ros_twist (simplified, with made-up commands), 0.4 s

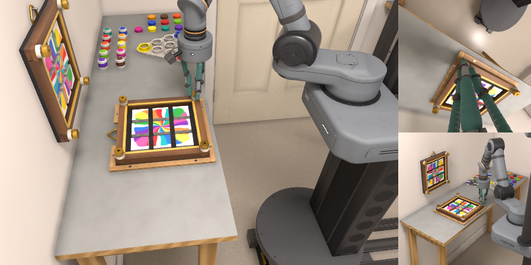R 450 -196 52, 0 -1 -100, -96 28 -1, 22. Camera 544 667 700, -9 -72 -69, -99 12 0

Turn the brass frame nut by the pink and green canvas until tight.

twist: {linear: {x: 0.000, y: 0.000, z: 0.000}, angular: {x: 0.00, y: 0.00, z: -0.32}}
gripper: {position: 0.013}
